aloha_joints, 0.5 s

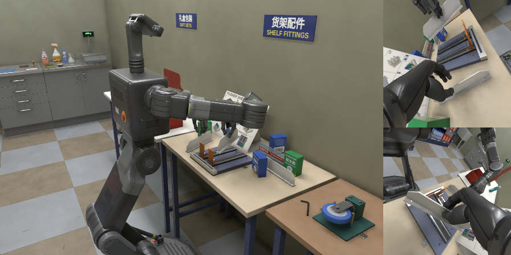R joints 82 36 -92 90 120 -69 -73, 413 -81 184, -2 2 -100, -47 88 2, 0, tips 15 40 124, 24 52 126, 6 53 125, -10 43 56, -22 41 51. L joints 55 61 -75 99 101 -46 -48, 423 216 99, 2 -6 -100, -31 95 -6, 22, tips 15 -28 124, 24 -65 125, 6 -65 125, -10 -40 66, -22 -39 60. Torso joints 375. Base. Camera -423 -1198 786, 45 81 -37, 87 -49 -2
[0.969, 1.060, -1.309, 1.736, 1.762, -0.802, -0.843, 0.23, 0.015, -0.028, 0.124, 0.024, -0.065, 0.125, 0.006, -0.065, 0.125, -0.010, -0.040, 0.066, -0.022, -0.039, 0.060, 1.427, 0.634, -1.604, 1.565, 2.096, -1.203, -1.278, 0.00, 0.015, 0.040, 0.124, 0.024, 0.052, 0.126, 0.006, 0.053, 0.125, -0.010, 0.043, 0.056, -0.022, 0.041, 0.051, 0.375, 0.000, 0.000, 0.000]

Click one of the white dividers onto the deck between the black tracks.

[0.969, 1.060, -1.309, 1.737, 1.762, -0.803, -0.842, 0.23, 0.015, -0.028, 0.124, 0.024, -0.066, 0.125, 0.006, -0.066, 0.125, -0.010, -0.040, 0.065, -0.021, -0.039, 0.059, 1.434, 0.526, -1.675, 1.550, 1.939, -0.823, -0.777, 0.00, 0.017, 0.057, 0.117, 0.022, 0.044, 0.122, 0.005, 0.045, 0.121, -0.011, 0.043, 0.055, -0.021, 0.041, 0.051, 0.375, 0.000, 0.000, 0.000]
